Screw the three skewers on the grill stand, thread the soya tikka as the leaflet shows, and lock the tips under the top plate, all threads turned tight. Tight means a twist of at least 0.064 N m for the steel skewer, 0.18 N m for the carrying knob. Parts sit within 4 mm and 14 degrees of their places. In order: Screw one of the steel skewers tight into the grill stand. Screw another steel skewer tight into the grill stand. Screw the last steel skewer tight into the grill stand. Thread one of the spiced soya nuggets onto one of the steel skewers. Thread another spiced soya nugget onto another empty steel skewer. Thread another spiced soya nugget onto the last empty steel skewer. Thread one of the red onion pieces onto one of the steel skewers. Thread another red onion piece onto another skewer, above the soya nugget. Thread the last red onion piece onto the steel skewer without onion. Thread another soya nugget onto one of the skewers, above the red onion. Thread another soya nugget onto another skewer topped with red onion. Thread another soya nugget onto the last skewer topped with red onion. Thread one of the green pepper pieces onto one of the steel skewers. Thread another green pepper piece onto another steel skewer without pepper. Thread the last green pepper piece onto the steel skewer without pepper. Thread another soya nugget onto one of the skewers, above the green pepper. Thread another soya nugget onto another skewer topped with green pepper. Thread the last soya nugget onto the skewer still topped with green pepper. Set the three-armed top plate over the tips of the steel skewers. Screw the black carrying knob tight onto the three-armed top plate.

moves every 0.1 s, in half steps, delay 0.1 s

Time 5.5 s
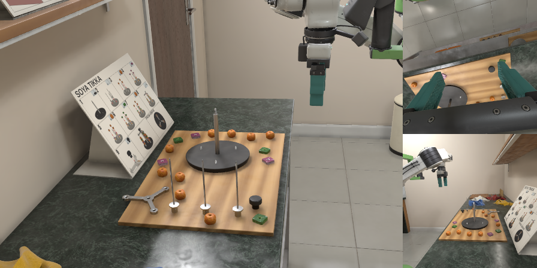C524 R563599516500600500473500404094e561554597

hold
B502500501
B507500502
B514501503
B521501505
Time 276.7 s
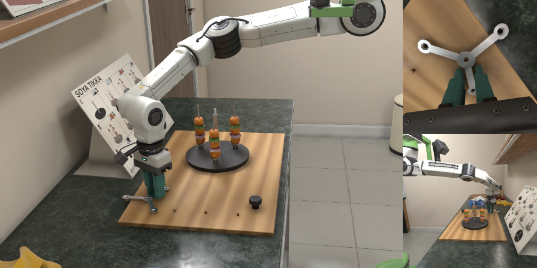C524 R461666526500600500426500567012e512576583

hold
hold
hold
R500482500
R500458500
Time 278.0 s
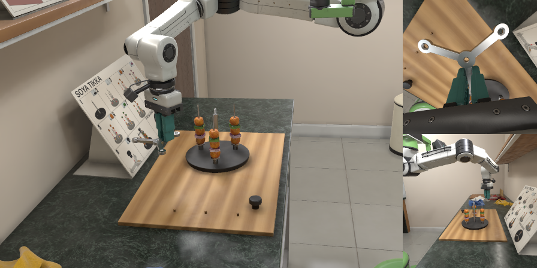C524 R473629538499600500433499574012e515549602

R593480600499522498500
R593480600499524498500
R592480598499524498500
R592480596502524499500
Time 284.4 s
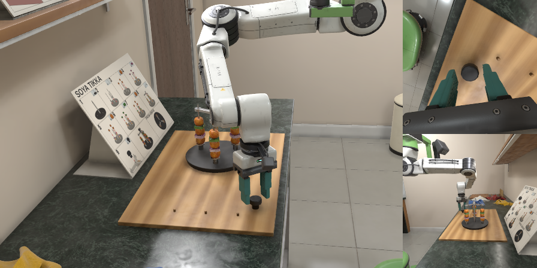C524 R525661505500600500409500459046e510568579

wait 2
R500498500500500500460
R500498500500500500460
R500498500500500500460
hold
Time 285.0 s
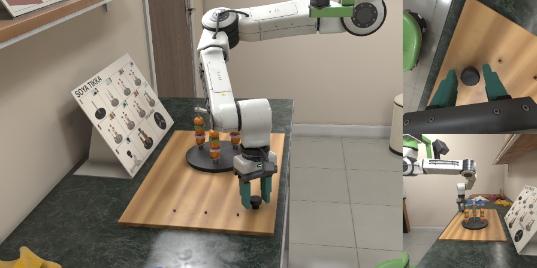C524 R525663505500600500409500459046e511569578

R500500500
R500500500500500500462
hold
hold
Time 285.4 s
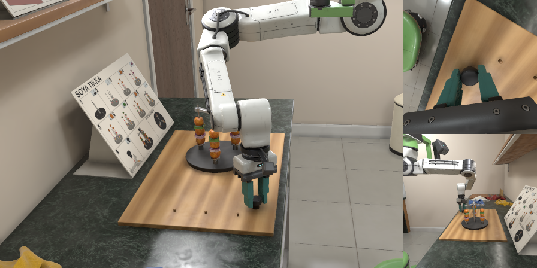C524 R525663505500600500409500459030e511569578

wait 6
R499502503
hold
hold
hold
R500484500
R500464504500498500500
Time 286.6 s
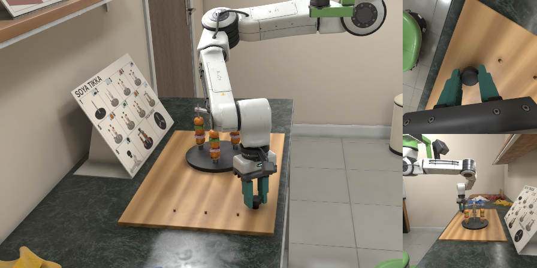C524 R525663505500600500409500459030e510568579

R495444518500488500500
R490434536500478500500
R482438560499462498500
R478450579499450498500
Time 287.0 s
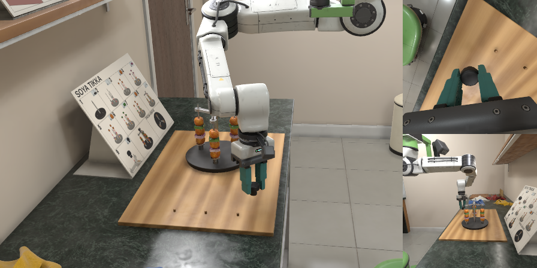C524 R523651511500600500414500449030e511559588

R474456590500444500500
R473454592502442499500
R473454592502440499500
R475456592500440500500
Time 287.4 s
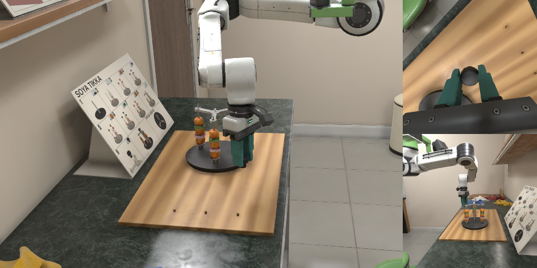C524 R518641529500600500442500419030e518550608

R474456590500442500500
R472454591502442499500
R472454591502440499500
R475456592500440500500
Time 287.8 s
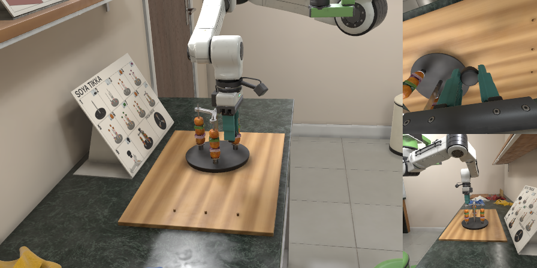C524 R512633546500600500476500403030e526544622

R475456592500442500500
R474456590500442500500
R476460580500448500500
R480468569501456502500
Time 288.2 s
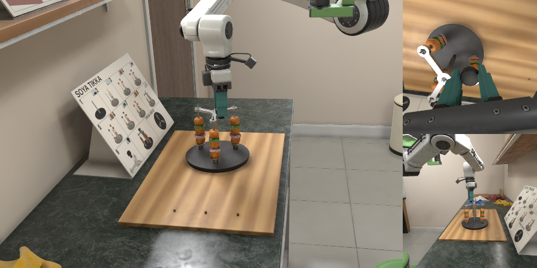C524 R506623568500600500523499403030e542539640

R486484546501470502500
R493500523502484499500
R497506508502492499500
hold
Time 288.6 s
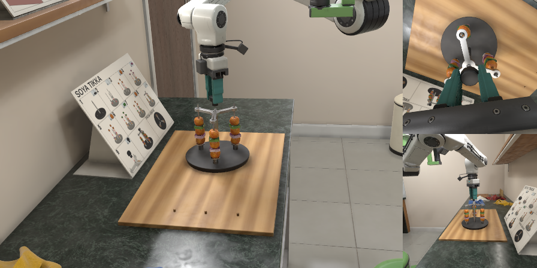C524 R504620576500600500540500408030e546539643

hold
hold
R500506500
R500514500
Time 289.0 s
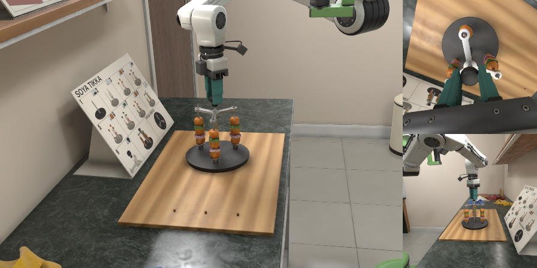C524 R504621576500600500542500409030e546540643

R502516499
R502512499
R500510500
R500508500
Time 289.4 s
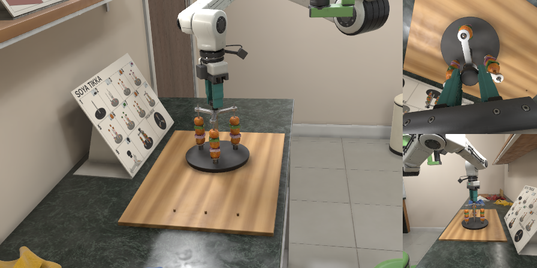C524 R504624576500600500542500409030e545542643

hold
hold
R500502500500528500500
R500502500500560500500
R500502500500588500500
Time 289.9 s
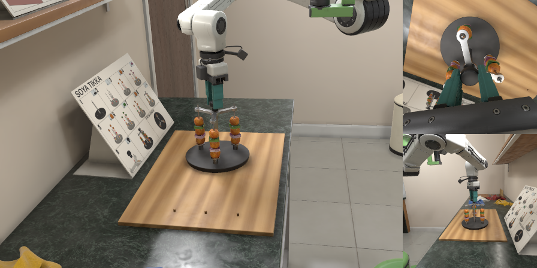C524 R504624576500600500529500404030e545541643

R500504500500606500500
R500504500500616500500
R500504500500618500500
R500504500500618500500e497476488
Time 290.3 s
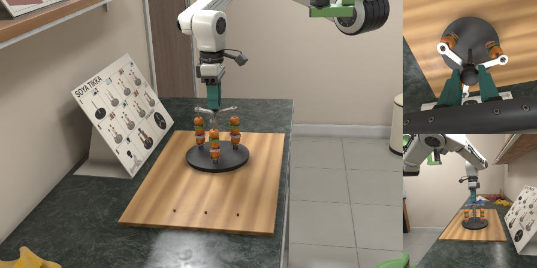C524 R504624576500600500455500411030e545538642

R500504500500618500500
R500504500500618500500
R500504500500618500500
R500504500500618500500
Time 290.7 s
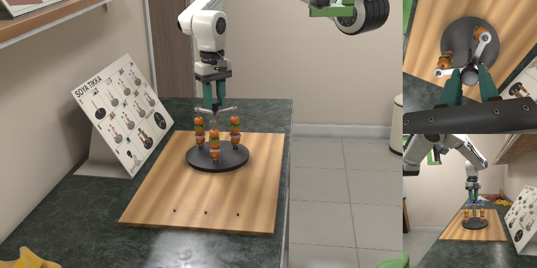C524 R504624576500600500403500474030e545533640

R500504500500618500500e497494493
R500504500502618499500e497504499
R500504500500618500500
R500504500500618500500
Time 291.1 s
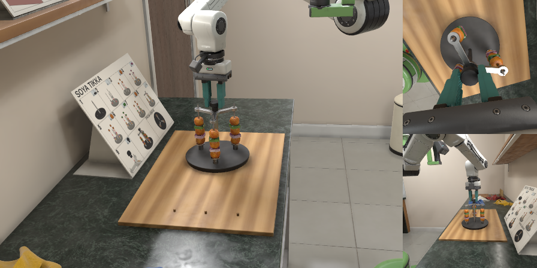C524 R504624576500600500417500556030e545531639

R500504500500618500500e498504501
R500504500500618500500
R500504500500618500500
R500504500500618500500e499508503
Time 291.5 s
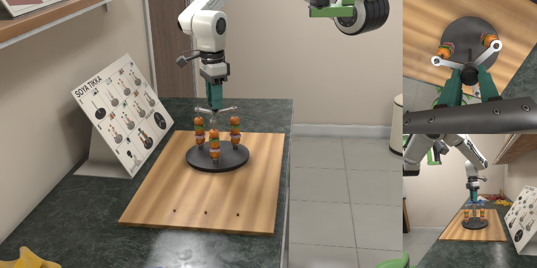C524 R503624576500600500487500599030e544530638

R500504500500618500500
R500504500500618500500e497502499
R500504500500618500500e497514504
R500504500500618500500
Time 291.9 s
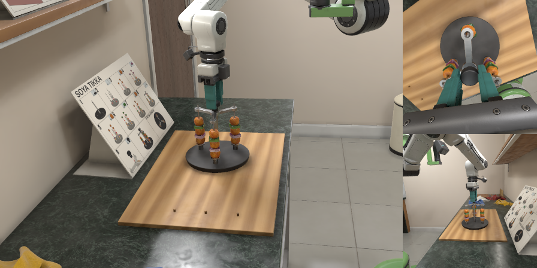C524 R504624576500600500566500575030e544531639

R500504500500618500500
R500504500500618500500
R500504500500614500500e498486490
R500504500500594500500e499508503
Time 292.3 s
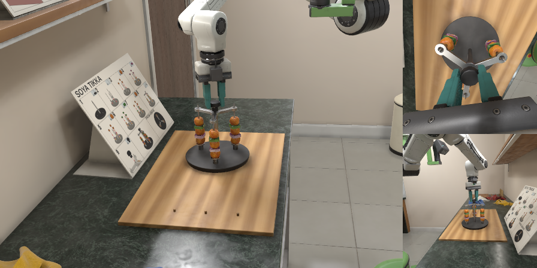C524 R504624576500600500599500511030e544529638

R500504500500568500512
R500504500500538500500
Re499506503
hold
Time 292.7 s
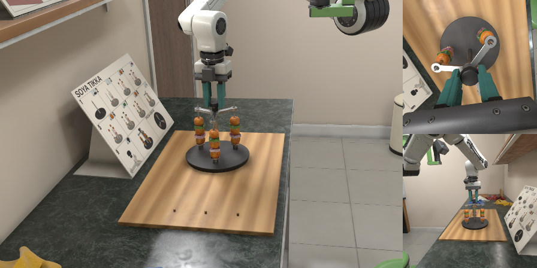C524 R504625576500600500592500460039e544530638

R500498500500496500500
R500498500500472500500
R500500500500444500500
R500500500500416500500
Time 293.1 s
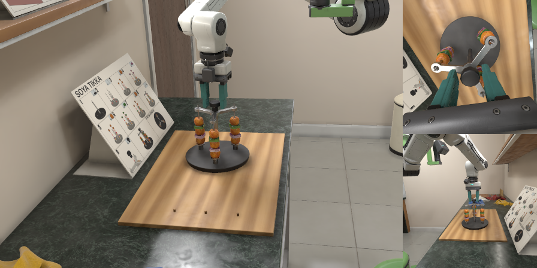C524 R504625576500600500595500468042e544530639

R499500498500396500500
R502498499500386500500
R502500499500384500500
R501500502500384500500
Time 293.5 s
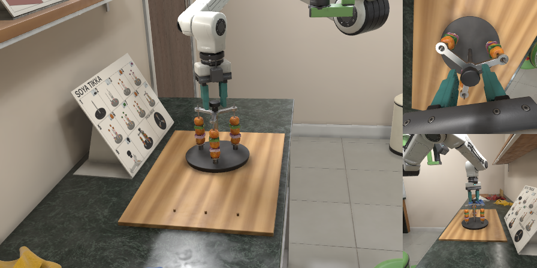C524 R504625576500600500589500546042e544535641

R500500500500384500500
R500498500500384500500
R500500500500384500500
R500500500500386500500
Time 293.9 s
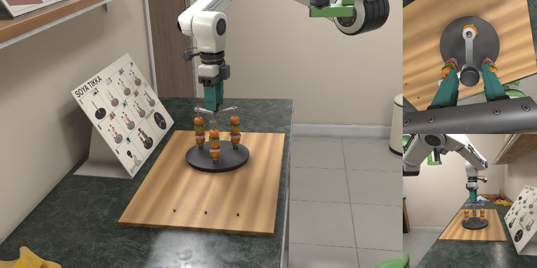C524 R504625576500600500534500594042e545539642

R500500500500386500500
R502500499500384500500
R500500500500384500500
R500498500500384500500
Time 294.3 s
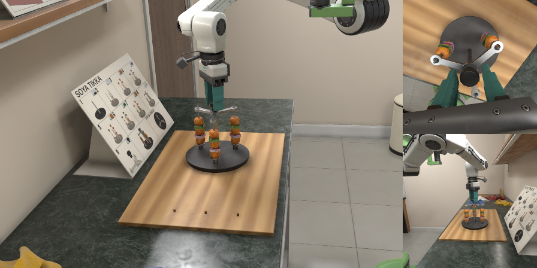C524 R504625576500600500453500588042e545542644

R500498500500384500500
R502500499500384500500
R500500500500384500500
R500500500500384500500
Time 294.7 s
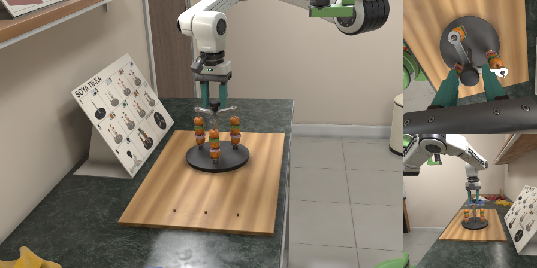C524 R504625576500600500401500513042e545546645

R500500500500384500500
R502500499500386500500
R500498500500386500500
R500498500500384500500
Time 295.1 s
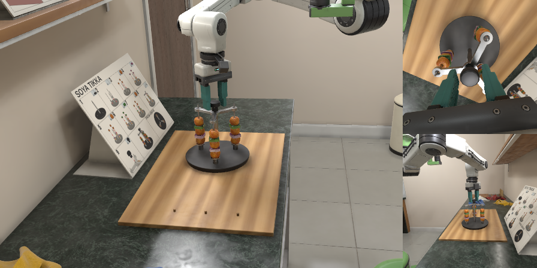C524 R504625576500600500424500435042e545548645

R500500500500388500460
R500500500500408500460
R500500500500432500460
R500500500502462499500
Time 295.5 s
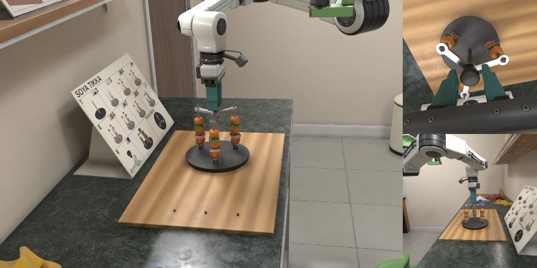C524 R503625576500600500487500401040e545550646

R500500500502486499465
hold
R500500500500502500500
hold
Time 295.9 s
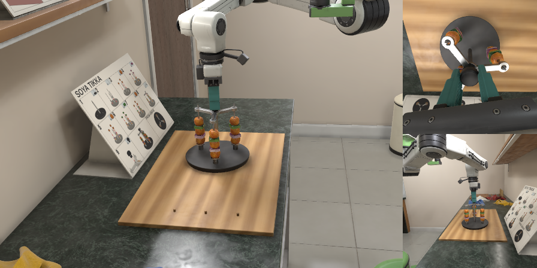C524 R503625576500600500498500400030e545550645

hold
hold
R500500500500528500500
R500500500500560500500
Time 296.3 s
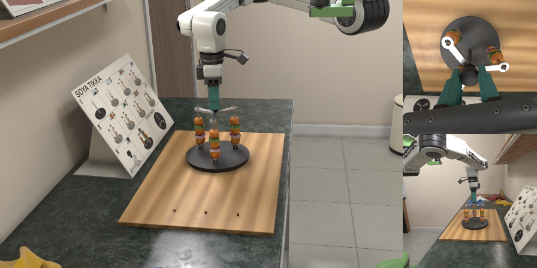C524 R503625576500600500496500400030e545550646

R500500500500588500500
R500500500500604500500
R500500500500612500500
R500500500500616500500
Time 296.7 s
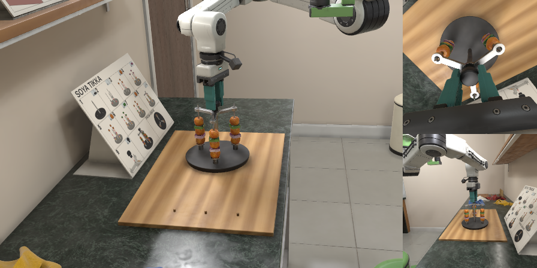C524 R504625576500600500428500431030e545548645

R500500500500616500500
R500500500500616500500
R500500500500616500500
R500500500500616500500
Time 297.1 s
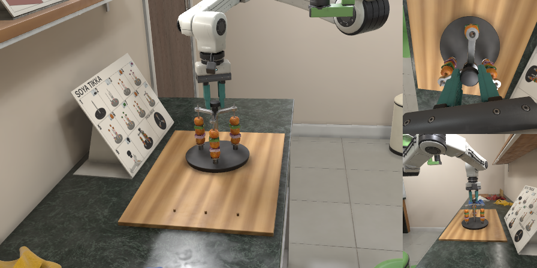C524 R504625576500600500400500508030e545546645

R500500500500616500500
R500500500500616500500
R500500500500616500500
R500500500500616500500
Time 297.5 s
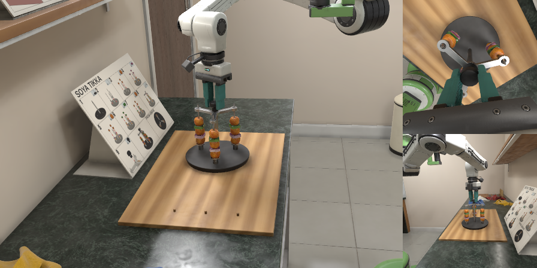C524 R504625576500600500440500580030e545543644

R500500500500616500500
R500500500500616500500
R500500500500616500500
R500500500500616500500
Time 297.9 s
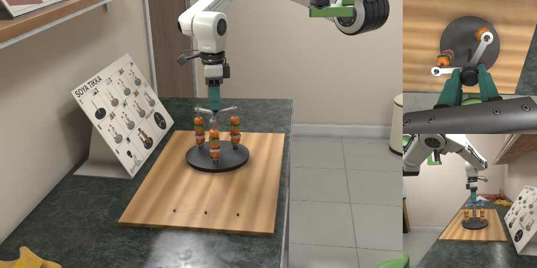C524 R504625576500600500520500598030e545539642

R500500500500616500500
R500500500500616500500
R500500500500616500500
R500500500500616500500
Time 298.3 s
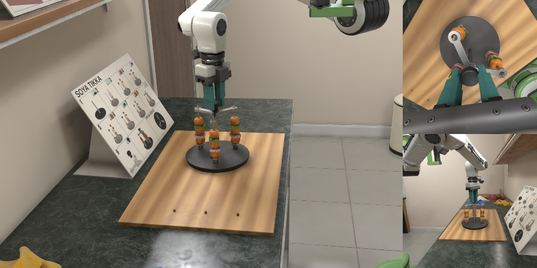C524 R504625576500600500581500559030e544536641

R500500500500616500500e499486494
R500500500500612500500
R500500500500592500500
R500500500500566500512
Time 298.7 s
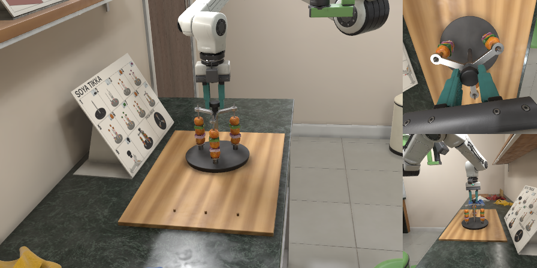C524 R504625576500600500597500475030e544532639

R501500502500536500500
hold
R500500500500502500500
hold
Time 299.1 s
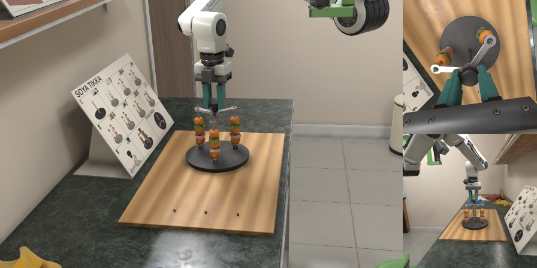C524 R504625576500600500592500460038e544531639

hold
R500498500500494500500
R500498500500472500500
R500500500500444500500
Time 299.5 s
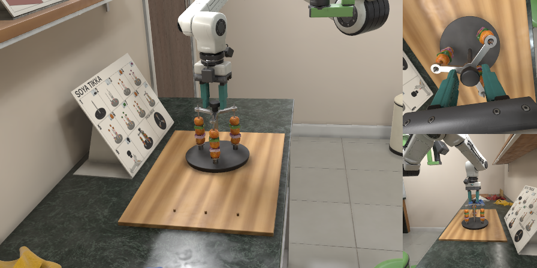C524 R503625576500600500595500468042e544531639

R500500500500414500500
R500500500500396500500
R503500501500388500500
R502500499500384500500
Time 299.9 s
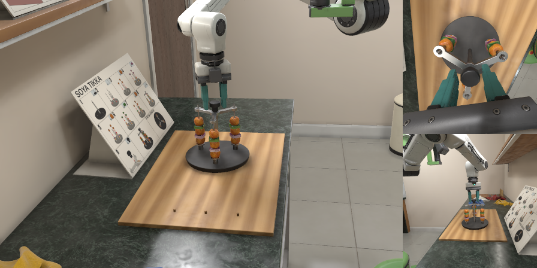C524 R504625576500600500593500536042e544535641

R500498500500384500500
R500498500500384500500
R500500500500384500500
R500500500500384500500
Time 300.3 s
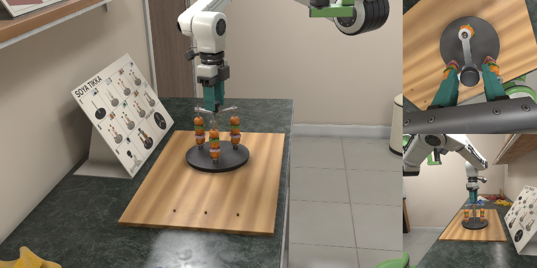C524 R504625576500600500534500594042e544539642

R500500500500384500500
R500498500500384500500
R502500499500384500500
R500500500500386500500
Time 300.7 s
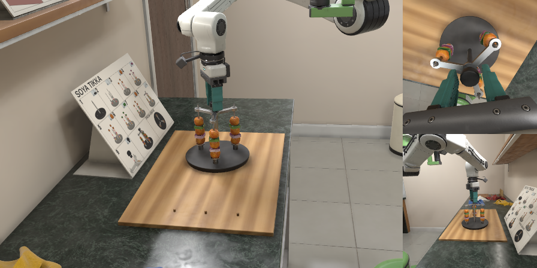C524 R503625576500600500462500593042e545542643

R500500500500386500500
R500500500500384500500
R502498499500384500500
R500498500500384500500
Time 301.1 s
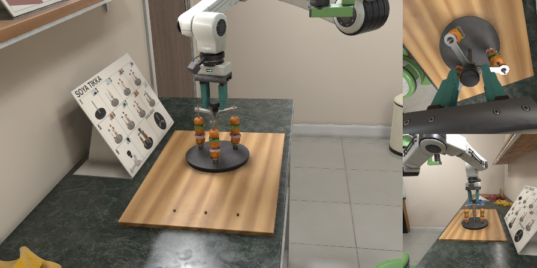C524 R504625576500600500403500523042e545545644

R500500500500384500500
R500500500499384498500
R502500499499384498500
R500500500500384500500
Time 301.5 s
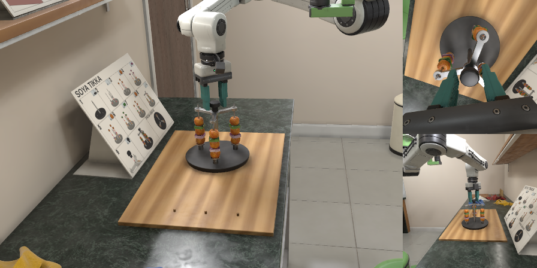C524 R504625576500600500418500443042e545548645

R500498500500384500500
R500498500500388500460
R500500500500408500460
R500500500500434500460
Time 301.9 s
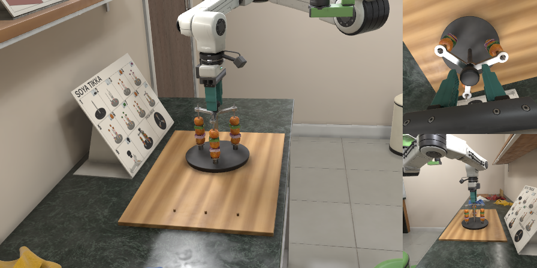C524 R503625576500600500475500403042e545550645

R500500500500464500500
hold
R502500499500498500467
hold
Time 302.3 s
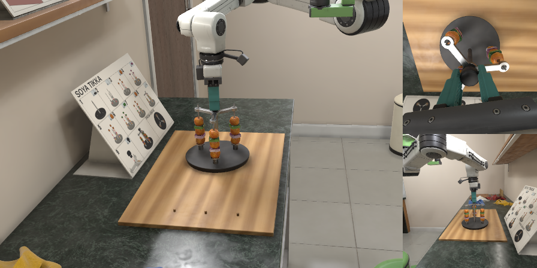C524 R503625576500600500498500400030e545550646

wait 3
R502500499500528500500
R502500499500560500500
R502500499500588500500
R502500499500606500500
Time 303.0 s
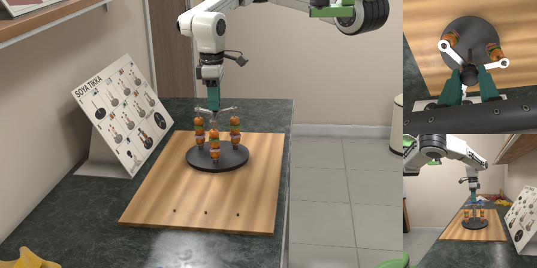C524 R503625576500600500470500405030e545549645

R502500499500614500500
R502500499500616500500
R502500499500616500500
R502500499500616500500
